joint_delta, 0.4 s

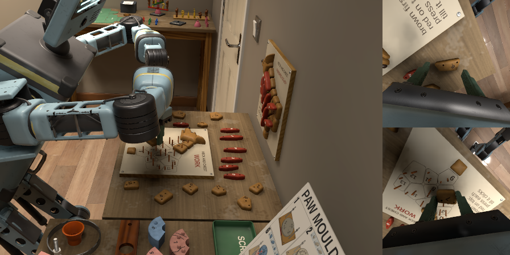R joints 133 19 -95 111 100 -85 39, 416 -25 59, 0 0 -100, -79 61 0, 44. L joints 135 51 -101 126 97 -85 119, 412 203 42, 0 0 -100, -70 72 0, 77. Torso joints 352. Camera 465 -1131 695, 6 88 -47, 100 -4 6

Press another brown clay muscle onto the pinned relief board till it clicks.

R492500494503489506502490 L471501486504463520505500
